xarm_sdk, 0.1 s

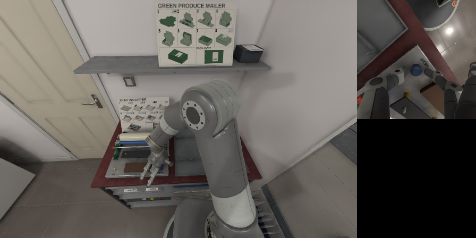R 352 316 60, -2 3 -100, -84 54 3, 38, tips 0 -32 176, 30 125 157, 0 30 178, -30 125 157. Base. Camera 22 165 816, 72 7 -69, 10 -99 0
arm.set_servo_cartesian([351.8, 315.9, 59.8, 178.4, 0.8, -122.4])
arm.set_gripper_position(211)
arm.move_thumb(0.0, -31.6, 176.0)
arm.move_index(30.3, 124.8, 156.8)
arm.move_middle(0.0, 29.5, 177.9)
arm.move_ring(-30.3, 124.8, 157.0)
base.move(0.0, 0.0, 0.0)

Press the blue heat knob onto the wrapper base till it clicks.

arm.set_servo_cartesian([351.8, 315.9, 59.6, 178.4, 0.8, -122.4])
arm.set_gripper_position(136)
arm.move_thumb(0.0, -26.8, 176.0)
arm.move_index(30.3, 125.2, 156.5)
arm.move_middle(0.0, 22.2, 177.9)
arm.move_ring(-30.3, 124.7, 157.1)
